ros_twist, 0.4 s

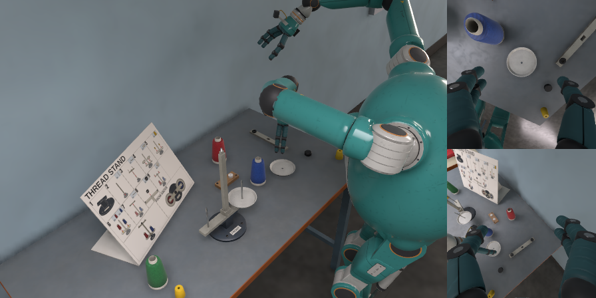R 541 -294 434, 57 43 -70, 60 -80 0, 114, tips 0 -66 146, 12 65 147, -12 65 146. L 412 -124 156, 5 0 -100, 20 -98 1, 122, tips 0 70 146, 12 -69 146, -12 -69 147. Base. Camera 31 1092 1088, 37 -70 -61, -90 -43 -5

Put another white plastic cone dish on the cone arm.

right_twist: {linear: {x: 0.000, y: 0.000, z: 0.000}, angular: {x: 0.00, y: 0.00, z: 0.00}}
right_gripper: {position: 0.114}
right_thumb: {thumb_x: 0.000, thumb_y: 0.000, thumb_z: 0.000}
right_index: {index_x: 0.000, index_y: 0.000, index_z: 0.000}
right_middle: {middle_x: 0.000, middle_y: 0.000, middle_z: 0.000}
left_twist: {linear: {x: -0.005, y: -0.012, z: -0.162}, angular: {x: -0.03, y: 0.10, z: 0.07}}
left_gripper: {position: 0.122}
left_thumb: {thumb_x: 0.000, thumb_y: 0.000, thumb_z: 0.000}
left_index: {index_x: 0.000, index_y: 0.000, index_z: 0.000}
left_middle: {middle_x: 0.000, middle_y: 0.000, middle_z: 0.000}
cmd_vel: {linear: {x: 0.000, y: 0.000}, angular: {z: 0.000}}
